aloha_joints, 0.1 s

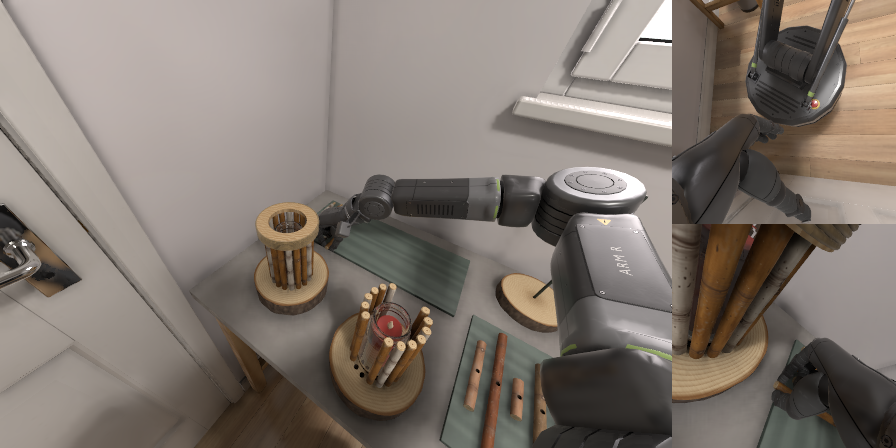R joints 113 55 -117 101 83 -37 18, 565 -228 809, 1 -2 -100, 84 54 0, 2, tips 15 35 124, 16 59 125, 7 44 72, -9 40 65, -21 39 58. L joints 12 62 -43 137 51 -85 -54, 220 262 639, 16 45 -88, 38 79 48, 96, tips 15 12 123, 21 -106 124, 4 -106 125, -13 -107 122, -28 -104 102. Torso joints 181. Base. Head -24 32. Camera 158 -37 1271, 67 -35 -65, -40 -91 7
[0.209, 1.078, -0.748, 2.400, 0.883, -1.486, -0.946, 1.00, 0.015, 0.012, 0.123, 0.021, -0.106, 0.124, 0.004, -0.106, 0.125, -0.013, -0.107, 0.122, -0.028, -0.104, 0.102, 1.974, 0.955, -2.038, 1.760, 1.445, -0.652, 0.307, 0.02, 0.015, 0.035, 0.124, 0.016, 0.059, 0.125, 0.007, 0.044, 0.072, -0.009, 0.040, 0.065, -0.021, 0.039, 0.058, 0.181, 0.000, 0.000, 0.000, -0.423, 0.558]

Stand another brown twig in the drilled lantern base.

[0.210, 1.078, -0.748, 2.400, 0.883, -1.486, -0.946, 1.00, 0.015, 0.012, 0.123, 0.021, -0.106, 0.124, 0.004, -0.106, 0.125, -0.013, -0.107, 0.122, -0.028, -0.104, 0.102, 2.013, 0.970, -2.026, 1.778, 1.447, -0.699, 0.275, 0.00, 0.015, 0.037, 0.123, 0.016, 0.056, 0.125, 0.007, 0.044, 0.072, -0.010, 0.040, 0.064, -0.021, 0.039, 0.058, 0.181, 0.000, 0.000, 0.000, -0.423, 0.558]
